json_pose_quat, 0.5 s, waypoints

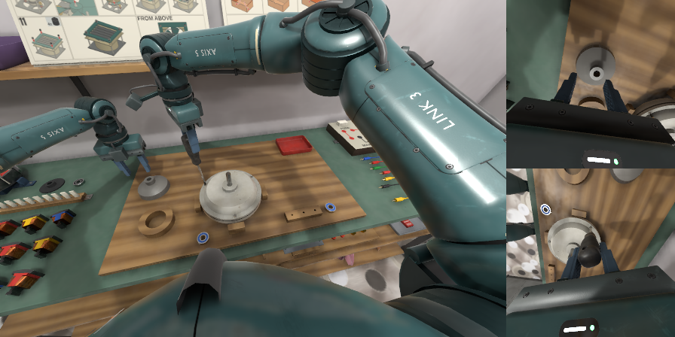R 513 63 241, 0 0 -100, 91 41 0, 33. L 584 273 120, 1 0 -100, 9 -100 0, 50. Base. Camera 109 -18 518, 70 -16 -70, -22 -98 0
{"right": {"position": [0.513, 0.063, 0.241], "rotation": [0.000, -0.542, -0.840, 0.000], "gripper": 0.033}, "left": {"position": [0.584, 0.273, 0.120], "rotation": [0.002, 0.999, 0.045, 0.005], "gripper": 0.050}, "base": [0.000, 0.000, 0.000]}

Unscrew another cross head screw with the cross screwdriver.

{"right": {"position": [0.513, 0.062, 0.239], "rotation": [0.002, -0.008, -1.000, 0.001], "gripper": 0.024}, "left": {"position": [0.584, 0.273, 0.119]}}
